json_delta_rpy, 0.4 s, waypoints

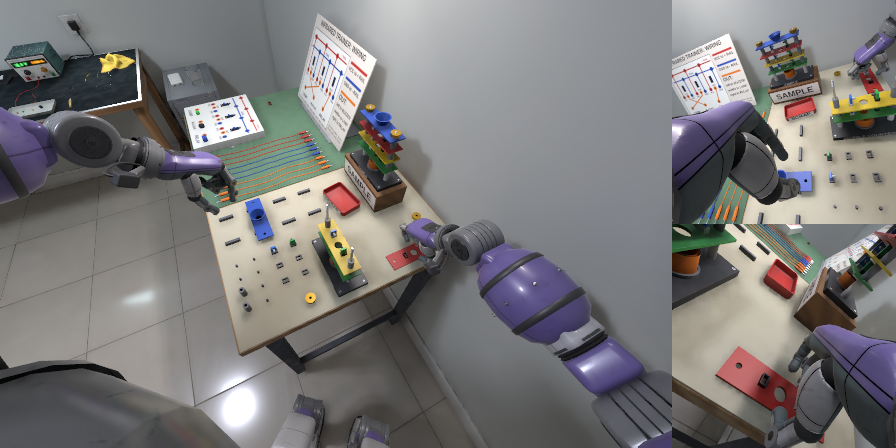R 473 -87 9, 4 -5 -100, 75 66 0, 30, tips 16 16 107, 16 78 108, 6 44 74, -10 40 66. L 358 333 201, -7 -16 -98, -91 42 -1, 14, tips 15 -26 124, 15 -68 126, 6 -43 74, -10 -40 66. Base. Camera 93 20 605, 56 16 -82, 27 -96 0

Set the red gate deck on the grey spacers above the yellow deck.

{"right": {"position": {"x": -0.9, "y": -0.1, "z": -18.1}, "rotation": {"roll": 0.1, "pitch": -0.4, "yaw": 0.0}, "thumb": {"thumb_x": -0.1, "thumb_y": -0.1, "thumb_z": -0.2}, "index": {"index_x": -0.3, "index_y": -0.4, "index_z": 0.0}, "middle": {"middle_x": 0.0, "middle_y": -0.7, "middle_z": 0.6}, "ring": {"ring_x": 0.7, "ring_y": -0.5, "ring_z": 0.1}}, "left": {"position": {"x": 0.1, "y": -0.4, "z": -0.2}, "thumb": {"thumb_x": 0.1, "thumb_y": -0.3, "thumb_z": 0.0}, "index": {"index_x": -0.1, "index_y": 1.2, "index_z": -0.1}, "middle": {"middle_x": -0.2, "middle_y": -0.2, "middle_z": 0.3}, "ring": {"ring_x": 0.0, "ring_y": -0.3, "ring_z": -0.4}}, "base": {"forward": -0.1, "left": 0.0, "turn_left": 0.0}}
